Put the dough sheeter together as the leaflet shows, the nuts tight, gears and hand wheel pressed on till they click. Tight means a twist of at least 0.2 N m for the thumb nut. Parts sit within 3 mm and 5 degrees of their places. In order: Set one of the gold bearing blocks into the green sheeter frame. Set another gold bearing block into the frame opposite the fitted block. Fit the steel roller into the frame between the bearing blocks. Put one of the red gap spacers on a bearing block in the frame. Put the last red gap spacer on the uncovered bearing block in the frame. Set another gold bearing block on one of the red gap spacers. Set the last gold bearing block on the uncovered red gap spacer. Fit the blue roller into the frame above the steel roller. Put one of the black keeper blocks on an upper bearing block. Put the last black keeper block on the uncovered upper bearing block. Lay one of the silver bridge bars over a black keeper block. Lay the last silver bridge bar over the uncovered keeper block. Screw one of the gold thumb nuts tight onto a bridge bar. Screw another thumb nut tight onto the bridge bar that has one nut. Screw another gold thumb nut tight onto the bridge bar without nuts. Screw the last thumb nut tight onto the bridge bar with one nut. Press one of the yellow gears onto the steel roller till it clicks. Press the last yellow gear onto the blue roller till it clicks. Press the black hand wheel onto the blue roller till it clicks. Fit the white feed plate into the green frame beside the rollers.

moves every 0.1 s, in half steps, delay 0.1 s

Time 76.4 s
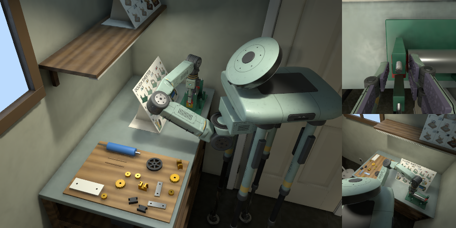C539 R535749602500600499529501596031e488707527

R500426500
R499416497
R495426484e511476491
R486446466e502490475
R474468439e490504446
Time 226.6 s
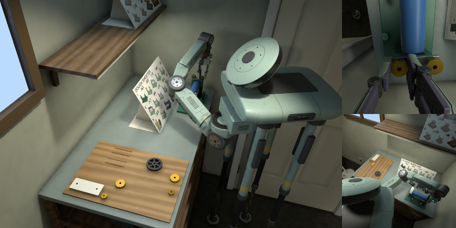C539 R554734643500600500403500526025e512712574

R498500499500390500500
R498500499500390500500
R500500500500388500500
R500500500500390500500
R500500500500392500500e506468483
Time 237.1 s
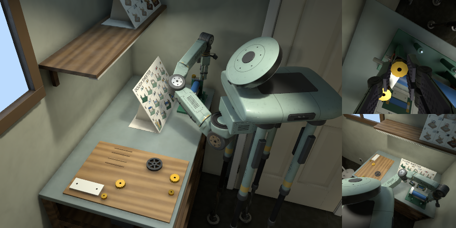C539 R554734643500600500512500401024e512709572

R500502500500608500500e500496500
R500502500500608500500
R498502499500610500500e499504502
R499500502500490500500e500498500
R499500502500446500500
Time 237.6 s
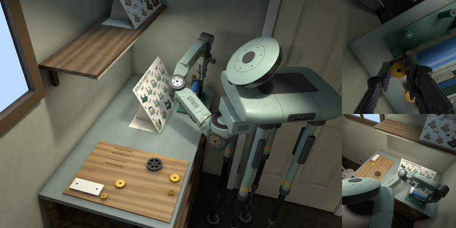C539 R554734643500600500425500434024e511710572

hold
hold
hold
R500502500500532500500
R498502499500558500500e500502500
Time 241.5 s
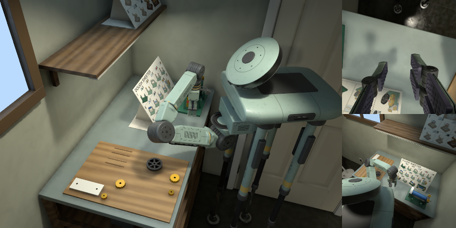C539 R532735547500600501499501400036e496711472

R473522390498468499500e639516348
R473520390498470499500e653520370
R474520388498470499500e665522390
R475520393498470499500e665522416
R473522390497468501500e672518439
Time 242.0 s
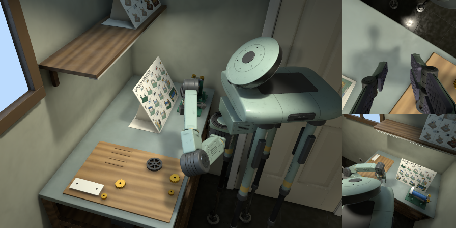C539 R526741518500600501526501404036e533716435

R473522390497468501500e666510462
R471520389497468501500e659498483
R471520391499468502500e649488503
R471520389499468502500e635476519
R474520388497468501500e609474526
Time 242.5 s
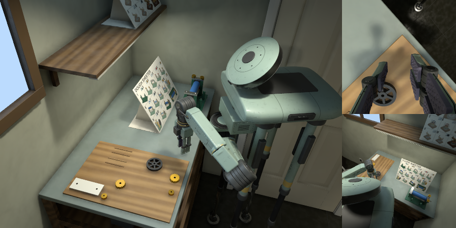C539 R519746489500600501553501415036e576718427

R473520390497468501500e568492516
R471522391497468501500e545500511
R471522391497468501500e537486516
R473522396497468501500e525488513
R476520408497472501500e509498503
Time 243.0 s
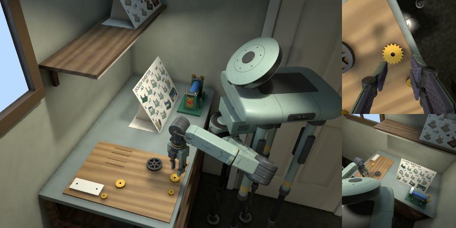C539 R512752460500600501575500434036e595715432

R481516430497480501500
R487510456497486501500
R492504479
hold
hold
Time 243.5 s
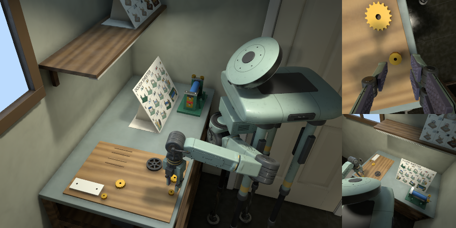C539 R509756444500600500585500448036e596715432

hold
R495516503
R492532504500498500500
R491546503
R493550502
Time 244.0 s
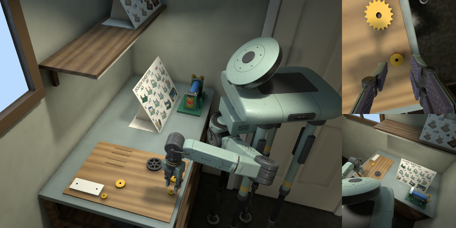C539 R508759444500600500586500449036e595716431

R496542501
R499530502
R500514500
R500506500
hold
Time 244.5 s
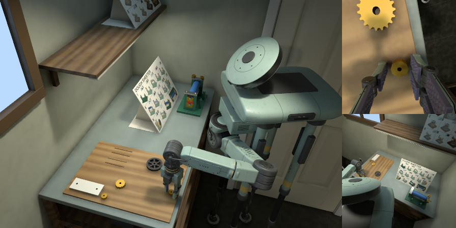C539 R507768444500600500586500449036e595721430

R500500500500498500479
hold
R500498500500500500500
hold
R500500500
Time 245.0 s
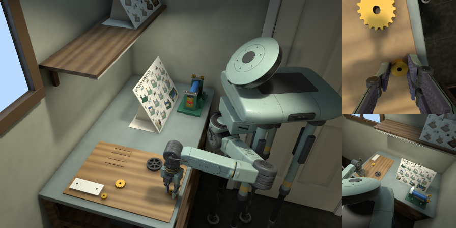C539 R507768444500600500586500449025e595721430

hold
hold
hold
hold
hold
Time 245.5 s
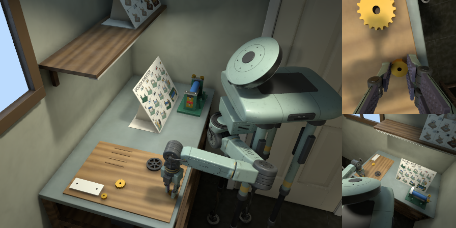C539 R507768444500600500586500449024e595721430

R500478506
R499456516500498500500
R497444541500490500500e492456512
R496444568500478500500e484442518
R496450589500470500500e472456510
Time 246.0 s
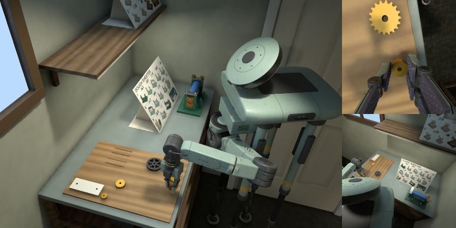C539 R507761448500600500588500452024e594716431

R494462599502464501500e460478499
R493470605503462499500e440492491
R493472609503462499500e426498488
R493474609502464501500e420492494
R493476611502464501500e408490499
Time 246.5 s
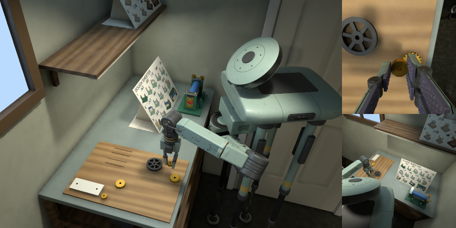C539 R505750474500600500598500482024e581709431

R493478611503464499500e396492503
R493480609503464499500e398482515
R494478612502462501500e398474527
R497478611500462500500e392478534
R501478610502462501500e387486541
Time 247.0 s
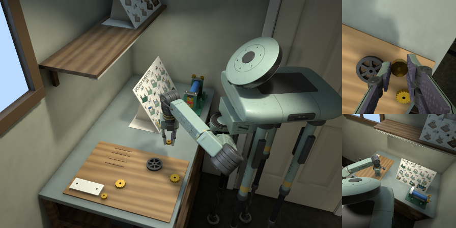C539 R503744504500600500599500515024e555703434

R505478611502462501500e388484551
R512478609502462501500e396482560
R518480609502462501500e401484568
R525482607502462501500e407484577
R530480605502460501500e413484585
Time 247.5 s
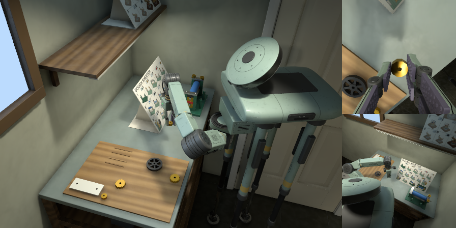C539 R505738533500600499588501548024e527698448

R536480602503460499500e421486592
R538480601503462499500e432486597
R541482600502462501500e438488604
R542480602502460501500e446486613
R542482601502460501500e456490614
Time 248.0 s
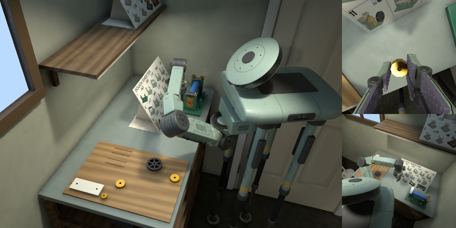C539 R514733561500600500565500576024e507693474

R543484599500462500500e461496618
R545490599500460500500e466502621
R544494597503460499500e475506618
R542500594502462501500e486508611
R541506587502466501500e496508602
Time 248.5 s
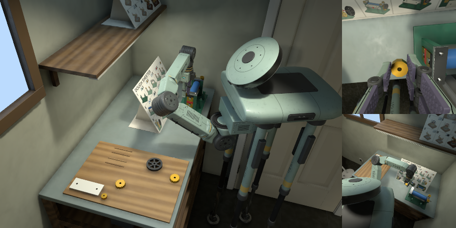C539 R526729587500600499534501594024e497692505

R530508569502472501500e496514581
R519506544502482501500e492518554
R508504521503490499500e493514527
hold
hold
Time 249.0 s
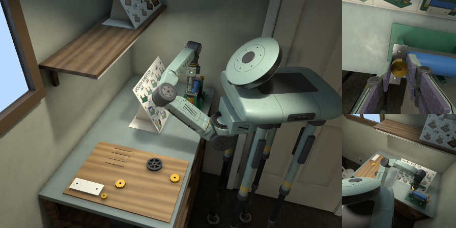C539 R533731603500600500513500599024e495694525

hold
hold
hold
R487500502e489518509
R474502502e480534515
R476506503498500499500e484530510
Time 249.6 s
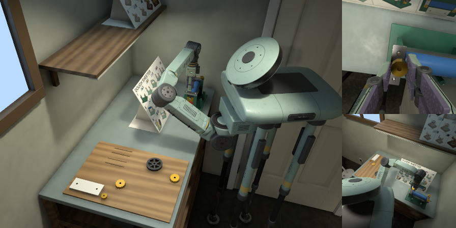C539 R532731603500600500513500599024e494696525

R487508502
R494508500
R497508501
R500506500
R500502500
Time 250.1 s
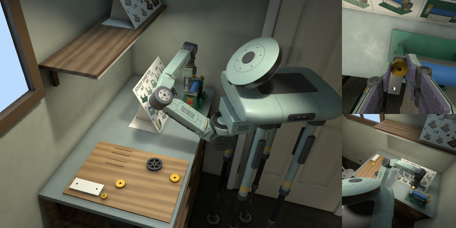C539 R528733604500600499513501599024e492700526

hold
hold
R498500499502544501504
R498500499502590501500
R498500499500608500500
R499500502500610500500e489528520
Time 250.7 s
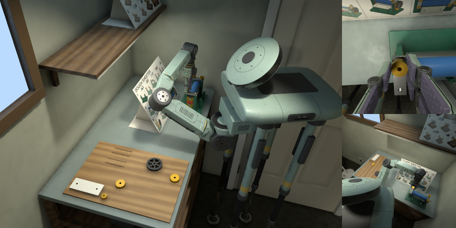C539 R528733604500600500543500590024e490704528

R499500502500610500500e496510505
R499500502500610500500e498502499
R499500502500608500500e500500500
R499500502500610500500e499500497
R499500502500610500500e500500500
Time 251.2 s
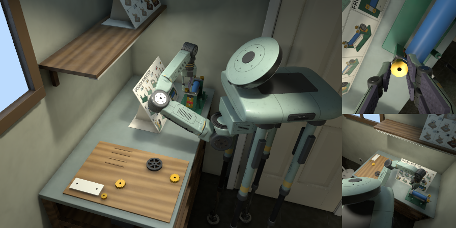C539 R528733604500600500599500512024e489708531

R499500502500610500500e500500500
R499500502500608500500e500500500
R500500500500608500500e500500500
R500500500500608500500e501498498
R500500500500610500500e501498498
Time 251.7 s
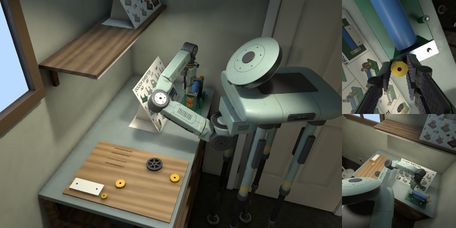C539 R528733604500600500563500423024e489708531

R502500501500612500500e501500503
R502500501500608500500e501500503
R502500501498610499500e501498503
R500500500500610500500e500498500
R500500500500612500500e500500500
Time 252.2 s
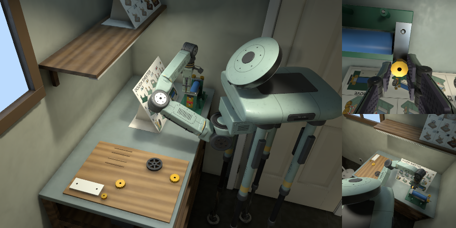C539 R528733604500600500469500405024e489708531

R500500500500608500500e501500503
R501500498500608500500e498506506
R501500498500610500500e499502502
R501500498499610502500e497512509
R501500498499602502500
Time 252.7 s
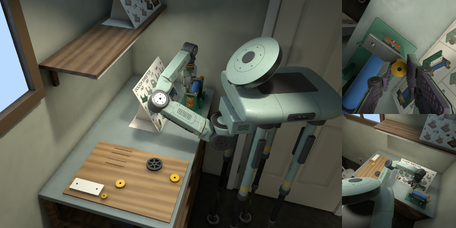C539 R528733604500600500403500475024e489709531

R500500500500564500500
R500500500500526500500
hold
hold
R498500499500454500510
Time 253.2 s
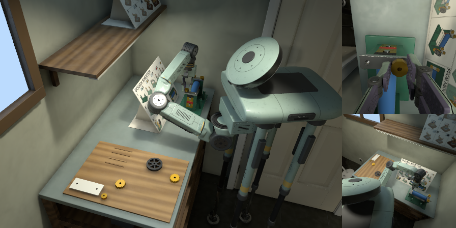C539 R528733604500600500403500525024e487713535

R498500499500410500508
R500500500500394500500e516446463
R500500500500394500500
R500498500500392500500
R500498500500392500500e512472483
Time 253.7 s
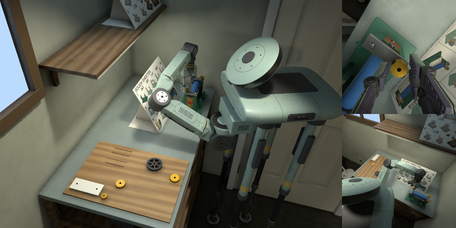C539 R528733604500600500411500455032e491703528

R500500500500392500500e502496494
R500502500501392498500e498502499
R500500500502390501500e498502499
R500498500502392501500e497506503
R500500500500392500500e503498499
